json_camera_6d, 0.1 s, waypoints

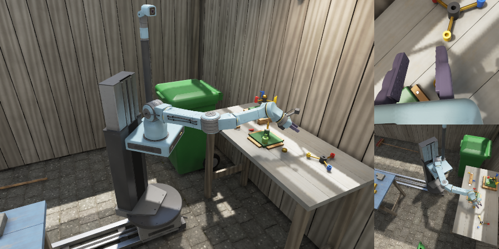R 598 29 1349, 83 55 10, -21 46 -86, 38. Base. Camera 832, 0 -88 -48
{"arm": {"position": [0.598, 0.029, 1.349], "rotation": [0.521, -0.694, -0.496, -0.206, 0.462, -0.863], "gripper": 0.038}, "base": [0.000, 0.000, 0.000]}

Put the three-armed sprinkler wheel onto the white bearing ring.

{"arm": {"position": [0.643, 0.126, 1.346], "rotation": [0.328, -0.786, -0.524, -0.248, 0.464, -0.850], "gripper": 0.038}, "base": [0.000, 0.000, -0.001]}
